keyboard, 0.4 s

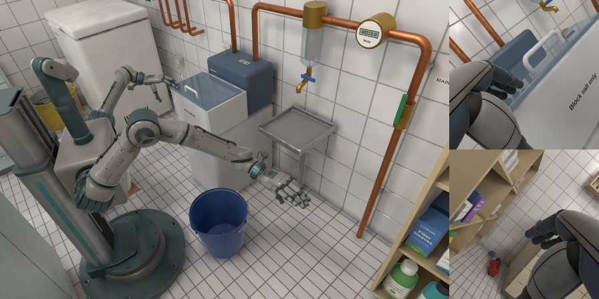R 150 760 598, 45 80 -41, 60 -60 -53, 93, tips 15 -10 122, 21 103 119, 4 105 123, -13 105 119, -28 102 98. L -351 709 1273, 47 88 -1, -88 47 -13, 93, tips 15 10 122, 22 -103 119, 4 -107 123, -12 -106 119, -28 -102 98. Camera 1366, -6 65 75, 100 10 0

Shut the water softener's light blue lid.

L> r12 x1
